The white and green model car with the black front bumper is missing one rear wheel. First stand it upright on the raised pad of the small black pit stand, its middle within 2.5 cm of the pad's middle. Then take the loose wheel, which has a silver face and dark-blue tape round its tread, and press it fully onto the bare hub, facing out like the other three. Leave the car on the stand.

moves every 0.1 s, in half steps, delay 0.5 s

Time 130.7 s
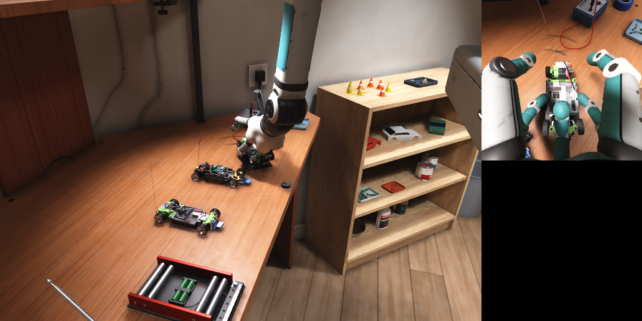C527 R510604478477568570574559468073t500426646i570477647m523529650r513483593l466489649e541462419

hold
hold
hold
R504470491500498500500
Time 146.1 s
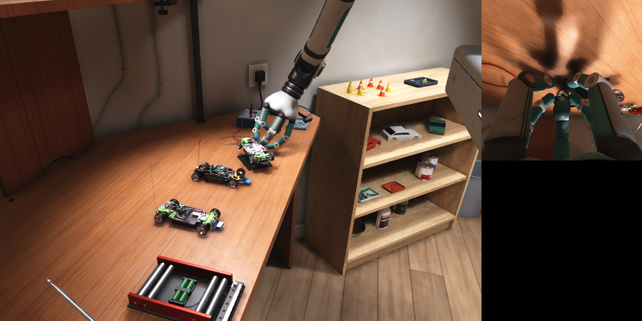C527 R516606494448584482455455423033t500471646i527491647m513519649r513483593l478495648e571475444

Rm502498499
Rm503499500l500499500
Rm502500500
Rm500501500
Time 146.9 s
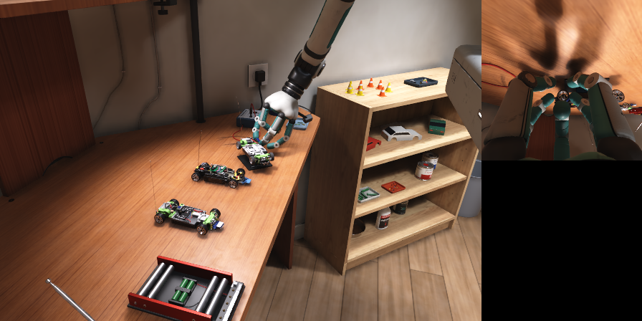C527 R516606494448584482455455423033t500471646i527491647m514518649r513483593l478494648e571475444

hold
Rm501500499l500500499
R507488505m499499498
R522472520
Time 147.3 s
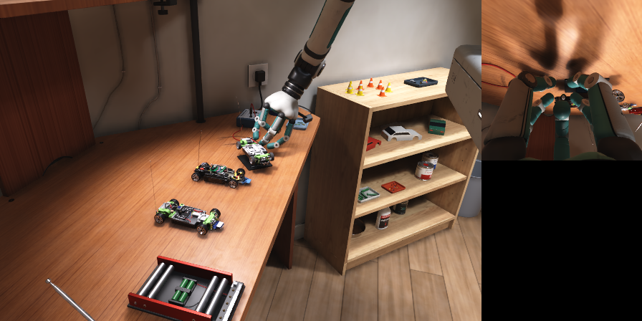C527 R516606494448584482455455423034t500471646i527491647m514520649r513483593l477493648e571475444

R527460531m499499499
R523458533
R514468522511484504500
R505482511527456509500
R500494500540434513500
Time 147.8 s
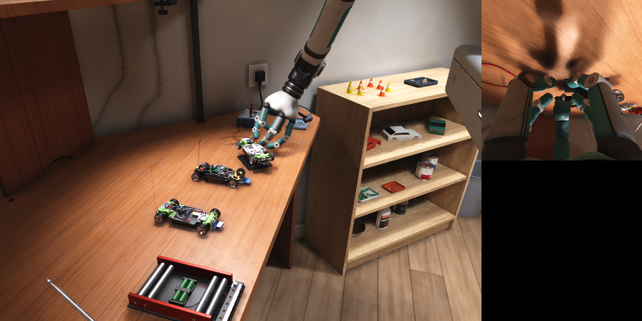C527 R517605495448584482455455423034t500471646i527491647m515520647r513483593l477493647e572474444

R501498497549422518500
R501498497553416520500
R501498497555414519500
R501498497555412519500
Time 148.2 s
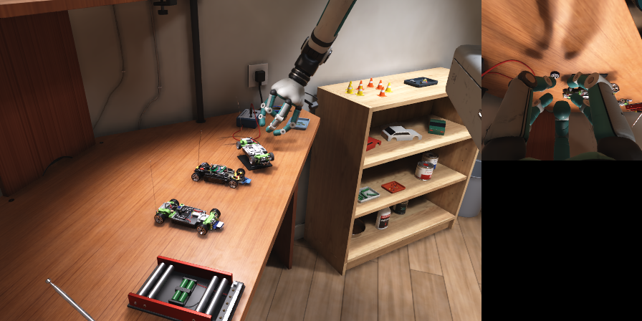C527 R521597502448584482463459417034t500471646i527491647m514520647r513483593l477493647e575472444

R501498497554412518500
R502498499552414518500
R501498497553414520500
R501496497555414519500
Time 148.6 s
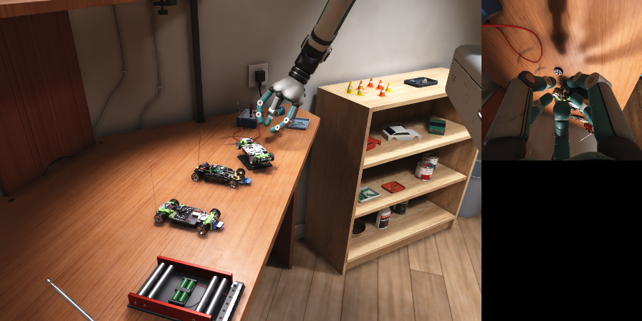C527 R521597502448583482521493403034t500471646i527491647m514520647r513483593l477493647e575472444

R501496497555414519500
R501498497553412520500
R502498499553412520500
R502498499555414519500
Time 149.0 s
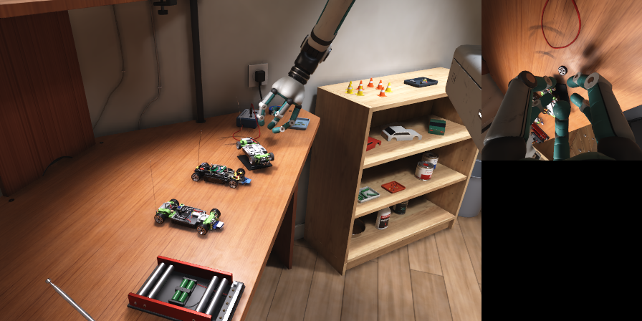C527 R521597502448584482573533441034t500471646i527491647m514520647r513483593l477493647e575473444

R501498497552416518500
R501498497548422519500
R496500500528450520500
R489506505504478521500
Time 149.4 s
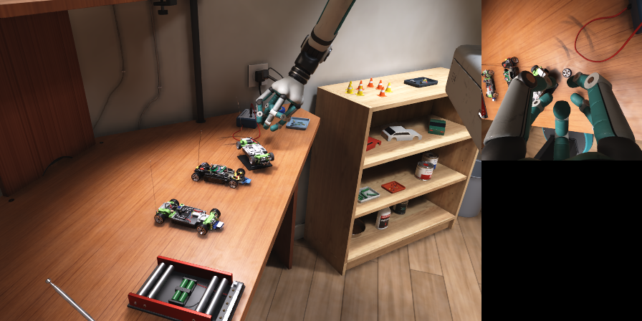C527 R521597502448583482583555513034t500471646i527491647m514520647r513483593l477493647e575473444

R486512507491490522500
R484512508489492526500
R484510508490492530500
R485510505494492528500
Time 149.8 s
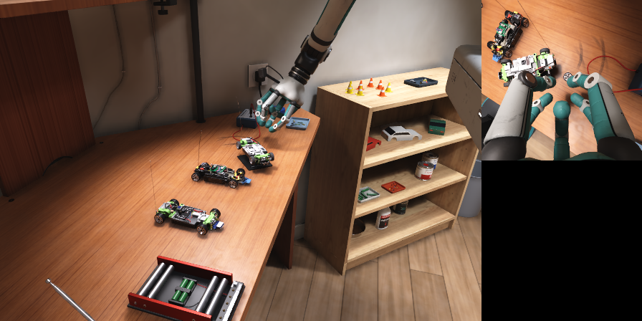C527 R521597502447583481549548573034t500471646i527491647m514520647r513483593l477493647e575474445

R488508504496494522500
R490506503498494519500
R494502501499496512500
hold
